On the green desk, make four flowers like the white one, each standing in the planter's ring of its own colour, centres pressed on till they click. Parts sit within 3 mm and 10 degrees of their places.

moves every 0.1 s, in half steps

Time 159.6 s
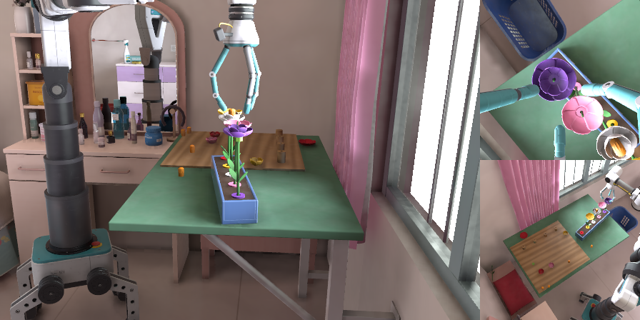C517 R499546527500600496462504592063t500462699i533519699m467519699e406480539

R474470666502504500500
R475486676502506502500t500502500i498499500m502499500
R475498680502506502500t500504500i495497499m505497500
R475506682502506502500t500501500i498499500m501499500
R475514682t500504500i494496499m506497499
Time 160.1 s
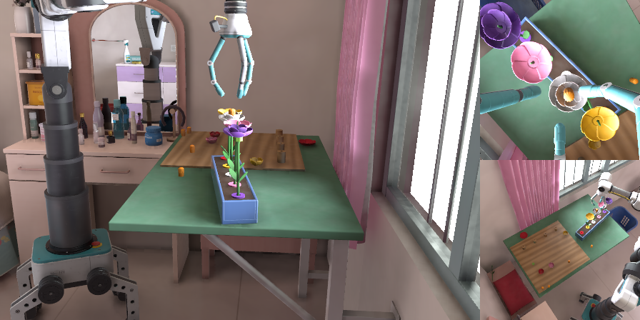C517 R496544559500600496465504594056t500465699i530517699m470517699e406480539

R473518680502504500500t500499500i502501500m499501500
R473524678504506500500
R473526678504506500500i503502501
R475530678504506500500
R475534676
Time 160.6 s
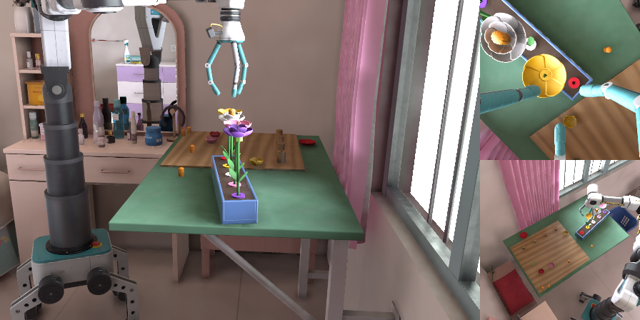C517 R492548594500600497468503595059t500464699i531518700m469518699e414480545

R475536676502504500500
R473540676502506500500
R473542674502506500500
R473544674502506500500
R473546674504504500500
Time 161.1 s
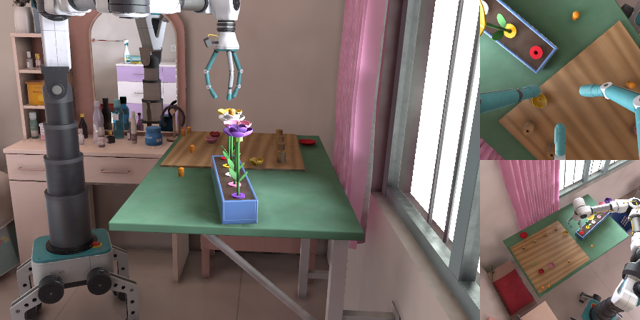C517 R488556624500600497471503596059t500464699i531518700m469518699e429483558

R473550672504504500500e573464599
R472554670502506500500e570452607
R472556667502506500500e567458617
R470560665502506500500
R470566663502506500500
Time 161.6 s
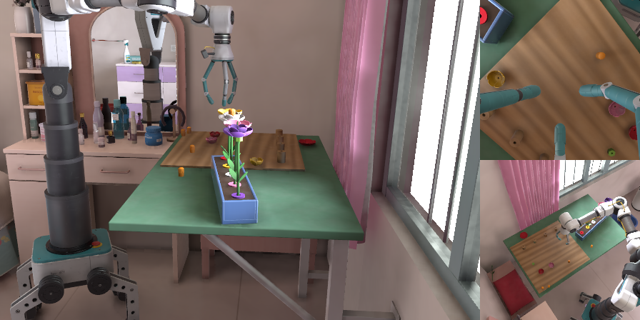C517 R483567660500600498475501597059t500464699i531518700m469518699e443479580

R468572663
R466578659502504500500e538544630
R463586653504504498500e530550630
R462594639504504498500e519556619
R460600615502504498500e510560602
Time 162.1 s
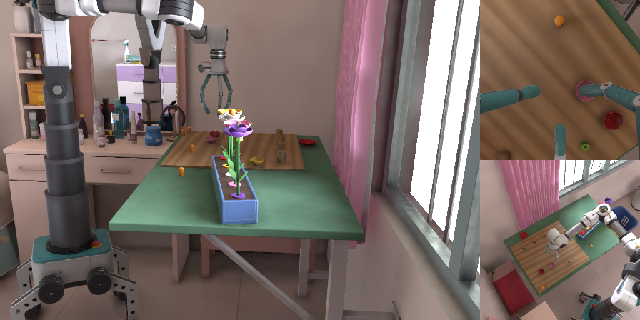C517 R477583690500600499478501598059t500464699i531518700m469518699e450487606

R462596587e502562578
R468582555502502500500e498552548
R474564528e496540524
R483540511
hold
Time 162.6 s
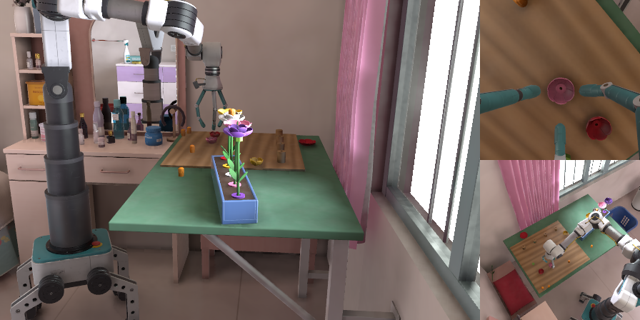C517 R472598701499600500479500598059t500464699i531518700m469518699e451496617

hold
hold
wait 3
R500498500
hold
hold
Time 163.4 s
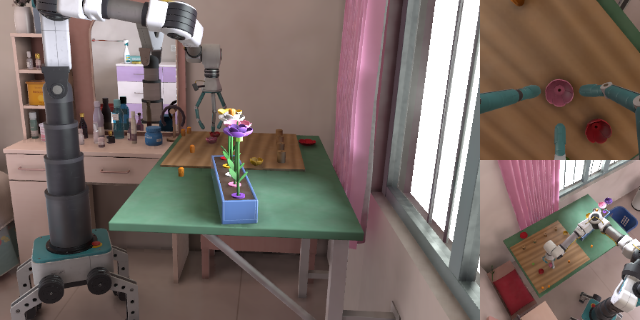C517 R472600701500600500479500598059t500464699i531518700m469518699e450497617

R498498500
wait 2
R496514498500502498500
R496530498
R496546498
R496550500t500502501i499499500m501499501
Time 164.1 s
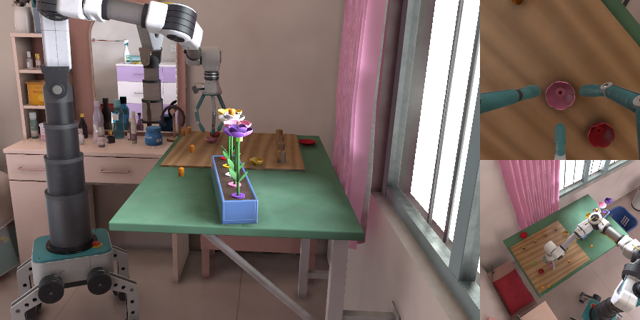C517 R472603701500600500480500598059t500464699i531518700m469518699e450499617

R498546500t500503500i495497499m504497500
R496538500t500501500i499499500m501499500
R496524500
hold
R498502502
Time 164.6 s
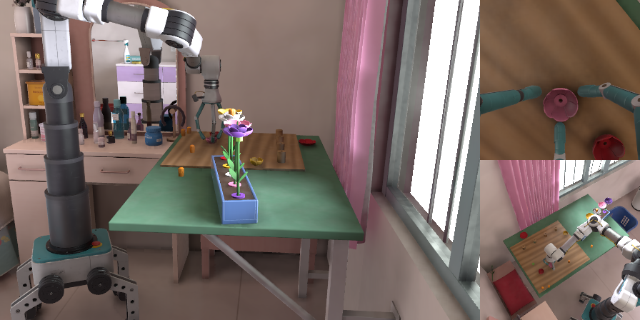C517 R472610701500600500480500598055t500466699i529517700m470517699e449503618

Rt500502500i497499500m502499500
Rt500504500i495498500m504498500
Rt500504500m504498500
Rt500504500i496497500m504498500
Rt500504500i497498500m504498500
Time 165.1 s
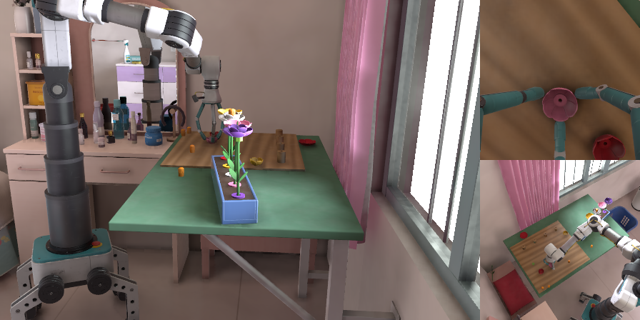C517 R472611701500600500480500598046t500470699i525515700m474515699e449503618

Rt500504500i497498500m504498500
Rt500502500i496498499m503498499
Rt500504499i492495498m507496498
hold
Ri493496498
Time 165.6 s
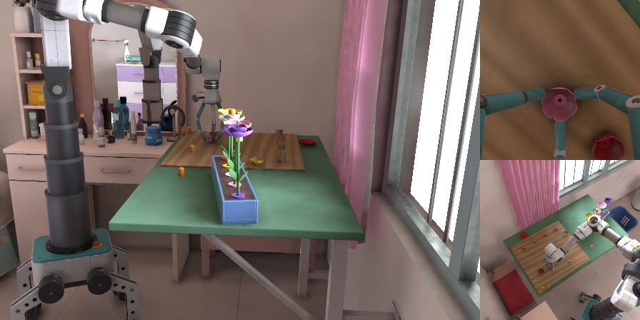C517 R472611701500600500480500598042t500472699i523513700m476514699e449503618

hold
hold
R498480500t500503499i495498499m504497499
R498458498e505474492
R501424482t500502499i496498499m503498499e508456469
R505400462t500502500i497498499e508438449
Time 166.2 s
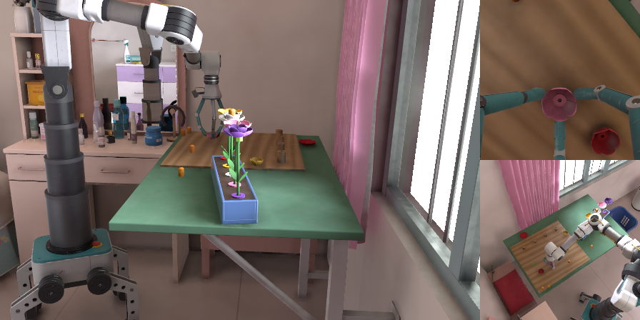C517 R472604700501600500480500598043t500471699i523513700m475514699e450500617

R513386427498498500500m503499499
R519384400t500502500
R523388378498496500500m502499500
R526396366498496500500
R526402358i498499500
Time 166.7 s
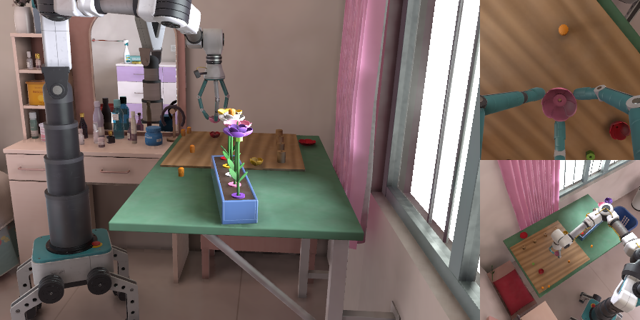C517 R476583679501600500478500598043t500471699i523513699m475514699e449488597

R527408354498496500500e459450375
R527412352496496502500e451454377
R527414350496494500500e447460386
R527418350e437468386
R527424346498494500500e436476394
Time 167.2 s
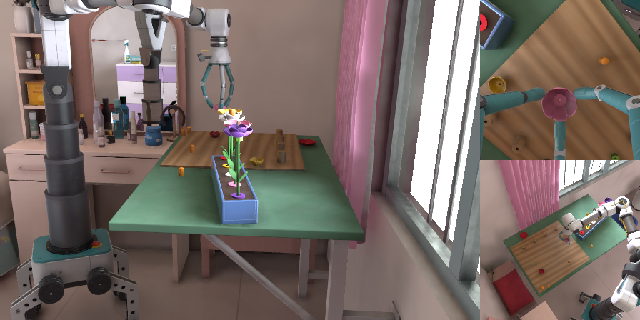C517 R482567650501600499475501597044t500471699i524514700m475514699e439479573

R529426345e432482401
R529428343498496502500e433484411
R528432341496496500500
R528434341496496500500
R528438339496496500500
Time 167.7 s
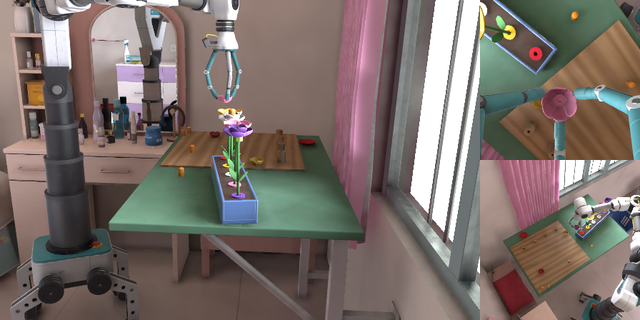C517 R488554620501600498472502596044t500471699i524514700m475514699e426476555

R528442337496496500500
R528446337496496500500
R526450336498496500500
R526454334498496500500
R526460334498494500500
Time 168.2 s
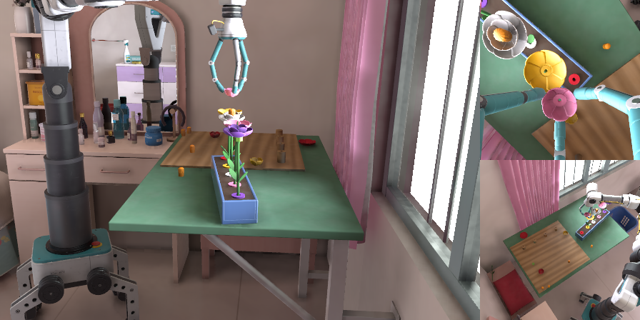C517 R494545588500600498470502595044t500471699i524514700m475514699e414477545

R526468332
R526476332496496500500
R524492332496496500500t500501500i497499499
R520508336
R513528357496496498500
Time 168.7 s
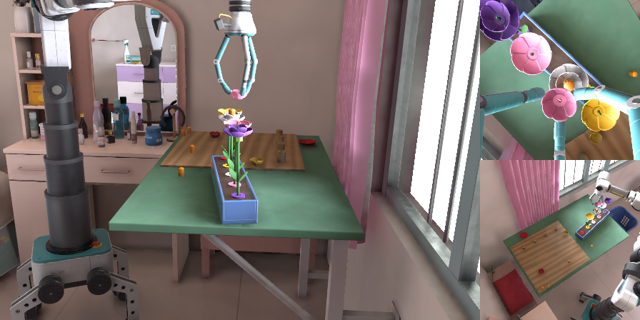C517 R499543556500600497467503594044t500471699i523514700m475514700e409478541

R507544383i498499499
R502550422
R497546454
R496530478
hold
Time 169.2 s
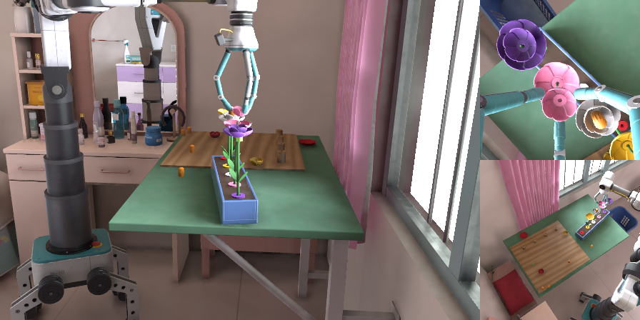C517 R500551542500600496466504594044t500471699i523514699m475514699e406480539

hold
hold
R496498502
Re508492505
hold
hold
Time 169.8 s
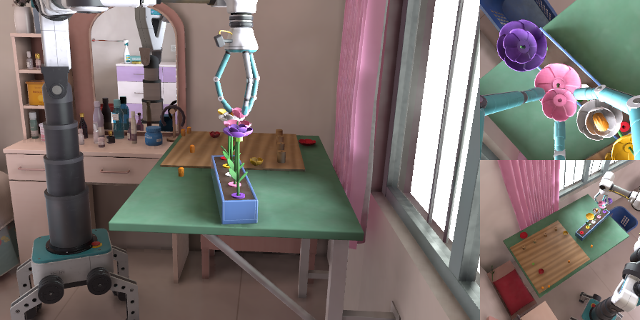C517 R500552542501600495466505594044t500471699i523514699m475514699e406480539

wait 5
R494496502
Ri499498500
hold
hold
Ri497499499
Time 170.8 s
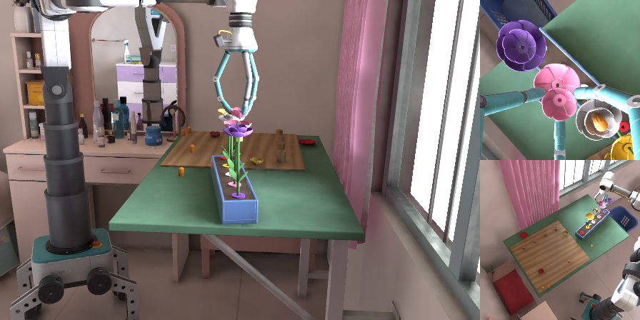C517 R500552542501600495466505594044t500471699i524513700m476514699e406480539

Rt500502499
Rm501499499
R494498494i498499500
R489500483
R486504475
